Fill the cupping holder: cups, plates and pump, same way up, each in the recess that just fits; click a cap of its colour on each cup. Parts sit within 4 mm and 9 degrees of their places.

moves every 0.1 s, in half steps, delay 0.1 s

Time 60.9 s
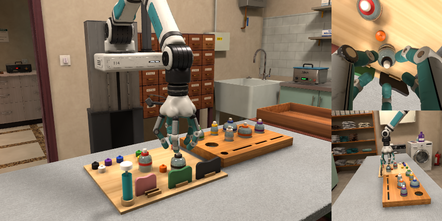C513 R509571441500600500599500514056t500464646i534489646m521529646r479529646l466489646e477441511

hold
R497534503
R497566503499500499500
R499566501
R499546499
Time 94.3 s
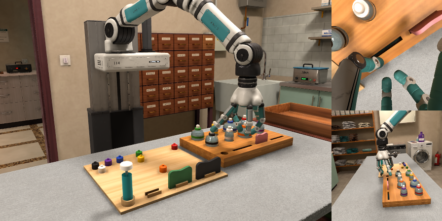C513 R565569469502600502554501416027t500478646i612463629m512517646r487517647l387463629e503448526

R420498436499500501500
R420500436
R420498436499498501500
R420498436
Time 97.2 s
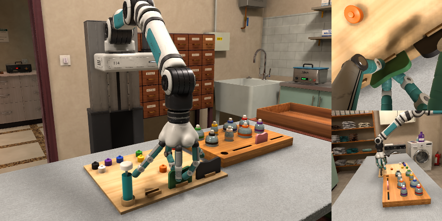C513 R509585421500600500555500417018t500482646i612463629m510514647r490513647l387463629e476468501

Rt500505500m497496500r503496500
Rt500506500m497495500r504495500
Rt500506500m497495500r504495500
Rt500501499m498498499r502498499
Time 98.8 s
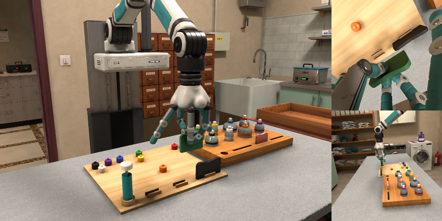C513 R519561429500600498555498417004t500489646i596469642m506508646r494508646l400467640e480446510

R577496567497500497500i496502502l502501501
R577498567i496502502l503501502
R577498567497500497500
R576496566
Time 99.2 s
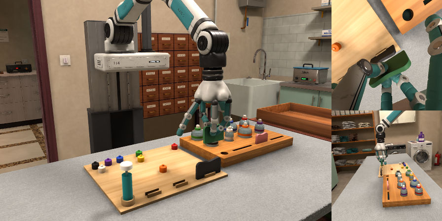C513 R535561442502600496555495417004t500489646i592470644m506508646r494508646l403469642e488441517

R576496566497500497500
R576498566
R576498566497500497500
R576498566
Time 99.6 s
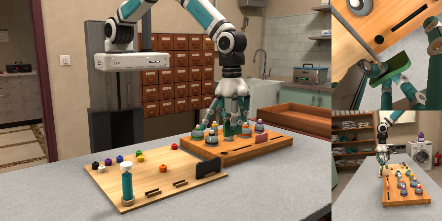C513 R552561457503600493555493417004t500489646i590471645m506508646r494508646l406469643e496439525

R576496569497502497500
R576496569
R576496566497500497500
R576498566
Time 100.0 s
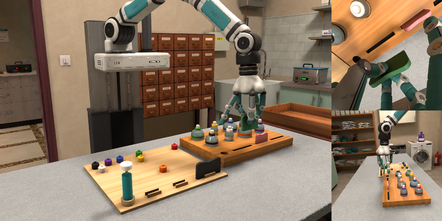C513 R572561473504600491554490416004t500489646i590471645m506508646r494508646l406469643e504440533

R576498566499500496500
R576500566497500497500
R576504566497500497500
R573518563497500497500
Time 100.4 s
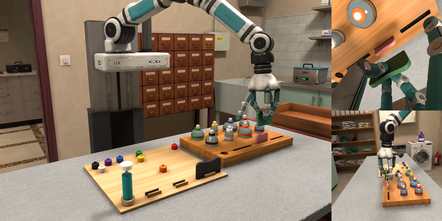C513 R590561488506599489554488417004t500489646i590471645m506508646r494508646l406469643e512444540

R563532559497500497500
R543544541
R521546521
R506528509
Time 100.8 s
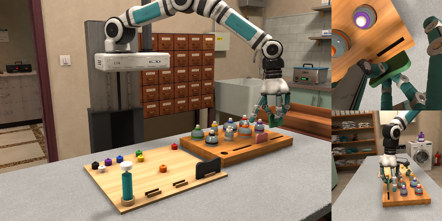C513 R604568500507599487554486417004t500489646i590471645m506508646r494508646l406469643e520454546

R499506501
hold
R496496501499500499500
hold
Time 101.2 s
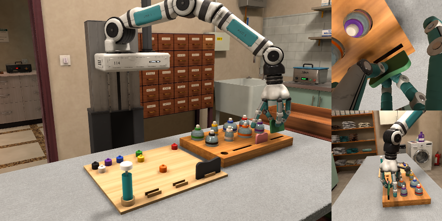C513 R605572501507599487554485417004t500489646i590471645m506508646r494508646l406469643e521457546

hold
R500516497506500500500
R500532494510498502500
R497532497
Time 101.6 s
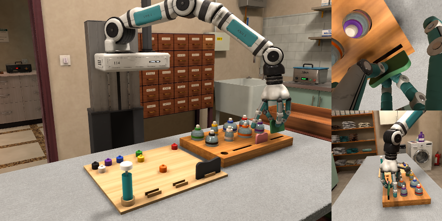C513 R606574501508599488554486417004t500489646i590471645m506508646r494508646l406469643e521459546

R497516500
R496504504500500500500
R493502507
R494502506504500501500
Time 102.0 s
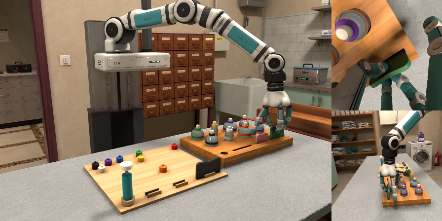C513 R606578500507599491554489417004t500489646i590471645m506508646r494508646l406469643e522464544

R496502504507500504500
R500504497511500509500
R503504492517500511500
R503508492517500509500
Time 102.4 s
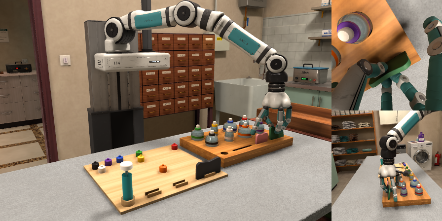C513 R606580500503600496555495416004t500489646i590471645m506508646r494508646l406469643e522469543

R500510494511500506500
R496506499506500503500
R496500501
hold
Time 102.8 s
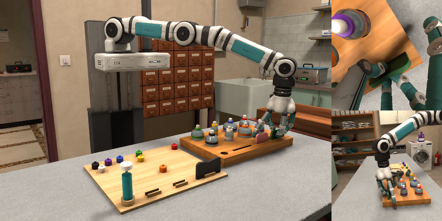C513 R606582499497600506555506416004t500489646i590471645m506508646r494508646l406469643e522487541

R496498501500500500500
hold
hold
Rt500520486m488486488r511485488l499500499
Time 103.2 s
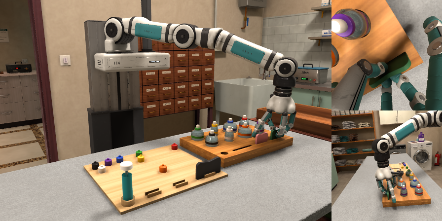C513 R606582499497600506555506416004t500489646i590471645m506508646r494508646l406469643e521489541

Rt500509494m495494495r505493495
Rt500499500m501500500r500500501l499500500
Rr500501500l500500501
Rm500501500r500501500
Rt500500499r500501499
Rt500499499m501501499r499501499
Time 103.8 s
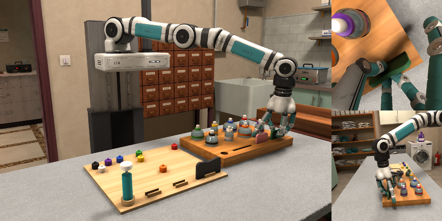C513 R606582499497600506555506416008t500487646i590471645m507509647r493509647l405469643e521489541

R494498503t500495500i504499498m503505500r496505500l497499498
Rt500490500i513496493m505507500r495507500l494498496
Ri513495492l487496491
Rt500496500i515495489l490497492
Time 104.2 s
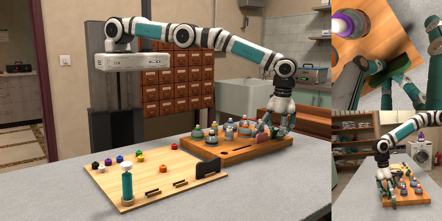C513 R606582499497600506555506416017t500482646i594470643m510513646r490513646l403469642e521489541

Ri511496491
Ri510497492l492497493
Ri505498496m500501500
Ri503499497
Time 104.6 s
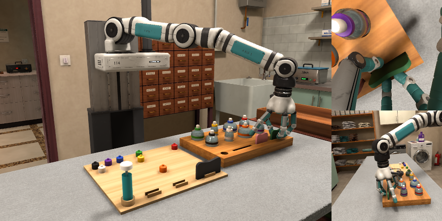C513 R606582499497600506555506416026t500478646i609465632m512516646r488516646l393465634e521489541

Rl498499498
hold
Ri501500499l499500499
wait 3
R494496503
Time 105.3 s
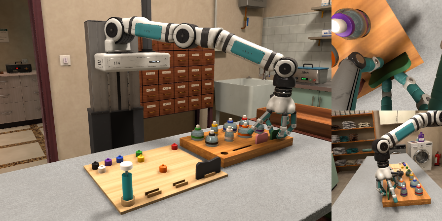C513 R606582499497600506555506416026t500478646i612464629m512517646r488516646l387463629e521489541

hold
hold
hold
R494468503
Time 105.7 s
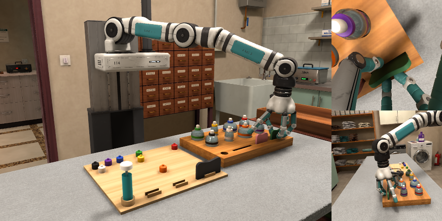C513 R606582499497600506555506416026t500478646i612464629m512517646r488516646l387463629e522488541

R490440498
R471434478
R441450457
R424468440499500499500
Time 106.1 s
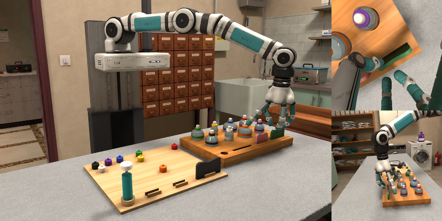C513 R602572496498600506555506416026t500478646i612464629m512517646r488516646l387463629e521474540

R416486434497500500500
R413496431497500500500
R413498431
R413498431
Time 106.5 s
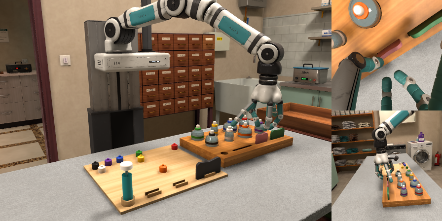C513 R587569483498600504555504416026t500478646i612464629m512517646r488516646l387463629e514459533

R413498431497500500500
R414496430
R413496431497500500500
R414498430
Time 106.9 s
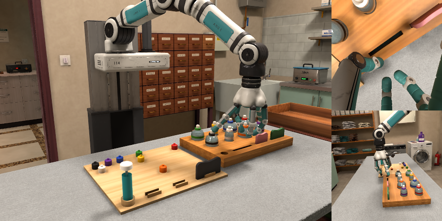C513 R565569465499600503555503416026t500478646i612464629m512517646r488516646l387463629e505453525

R413498431497500500500
R413498431
R414498430497500500500
R414502430
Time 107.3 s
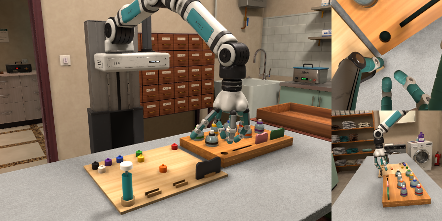C513 R549569451499600502555502416026t500478646i612464629m512517646r488516646l387463629e496451517

R419510434499500499500
R437524450
R458532468497500500500
R478522486
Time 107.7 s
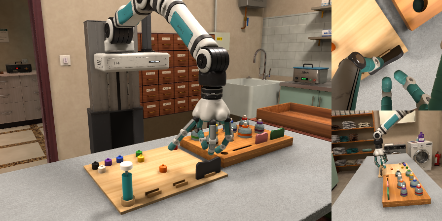C513 R532572437500600501555501416026t500478646i612464629m512517646r488517646l387463629e488455510

hold
hold
hold
hold
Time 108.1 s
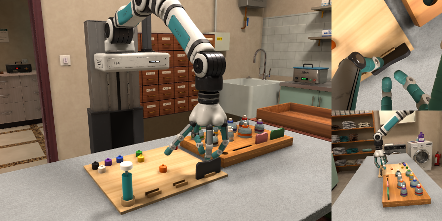C513 R530575435500600500555500416026t500478646i612464629m512517646r488517646l387463629e487457509

hold
R500498500
hold
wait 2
R497518500
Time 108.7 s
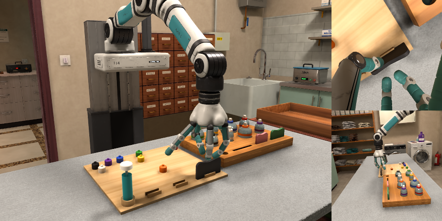C513 R530575435500600500555500416026t500478646i612464629m512517646r488517646l387463629e487457509

R497538500
R499542501
R499532501
R497518503
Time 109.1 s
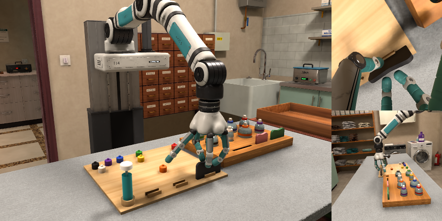C513 R530582435499600500555500416026t500478646i612464629m512517646r488517646l387463629e487462508

R496504501
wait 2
Rt500501500m499499500r501499500
Rt500504500m497496500r503496500
hold
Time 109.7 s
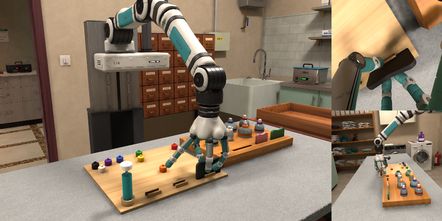C513 R530585435500600500555500416026t500478646i612464629m512517646r488516646l387463629e488464508

Rt500504500m497496500r503496500
Rt500504500m497496500r503496500
Rt500504500m497496500r503496500
Rt500504501m497496500r503496500
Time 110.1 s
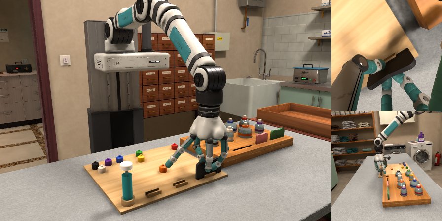C513 R530585435500600500555500416016t500483646i612464629m509513647r491512647l387463629e488464508

Rt500504501m497495500r504495500
Rt500505500m497495499r503497499
Rt500506500m497496500r501499499
Rt500506496m496495496r504494496l501500501
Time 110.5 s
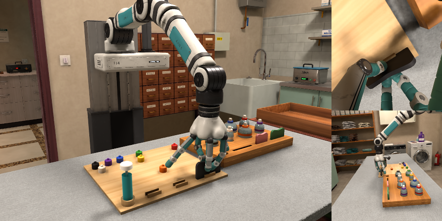C513 R530584435500600500555500416008t500487648i612464629m507509648r493509648l387463629e488464508

Rt500514491i499500502m491488491r509487491l505501504
Rt500521484i496501503m487482484r514481485l506502505
Rt500522483i494502505m487482484r514481484l506502505
R499494501t500522484i494502505m486482485l506502505
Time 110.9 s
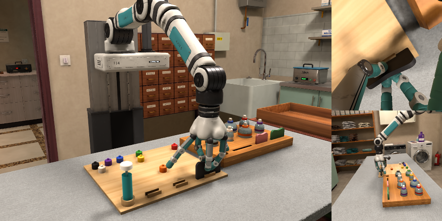C513 R530585435500600500555500416005t500489647i612464630m506508647r494508647l391464632e488464508

R499478501i494502505r514482485l506502505
R499458504i494502505m487483486l506502504
R511440517497500497500i494502504l506502504
R525430534i494502504l506502504
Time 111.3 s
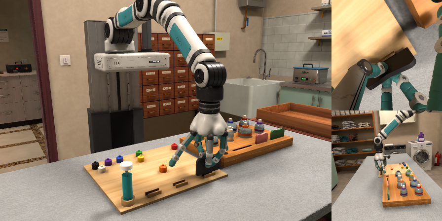C513 R531581435500600500555500416004t500490646i604466636m506508647r494508647l398467638e487461508

R542444551494500497500i494502504l507502504
R555470564493500496500i493502504l507502504
R559488571496500496500i493502504l506502503
R560494573496500496500i493502504l505502503
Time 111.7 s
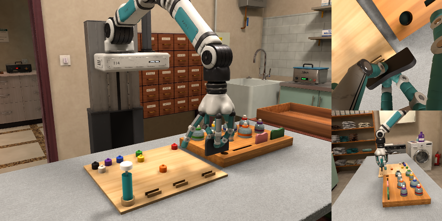C513 R540570445502600495555495416004t500490646i597469641m506508647r494508647l405469642e491447516

R560496573493500496500
R559498574493500496500
R557498573496500496500
R557500570496500496500
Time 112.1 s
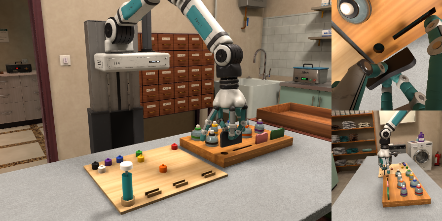C513 R554570461505599491554489417004t500490646i590471645m506508647r494508647l410471645e498441524

R548506557496500496500
R534512543496500496500
R515508524
hold
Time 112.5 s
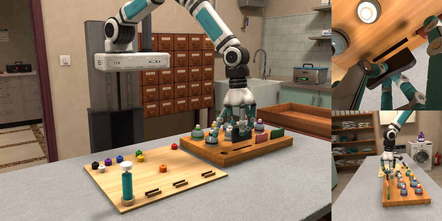C513 R564571473507599488554486417004t500490646i590471645m506508647r494508647l410471645e503440531

R497496500
hold
R497500500t500522485i499500500m486483485
R497514500500500497500
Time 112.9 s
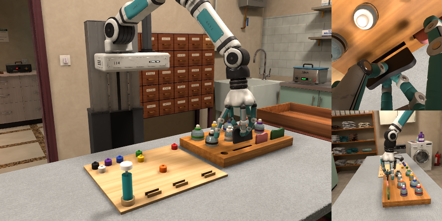C513 R565572475508599487554485417004t500490646i590471645m506508647r494508647l410471645e504440531

R497528497499500496500
R496526496
R496516499
R496506504
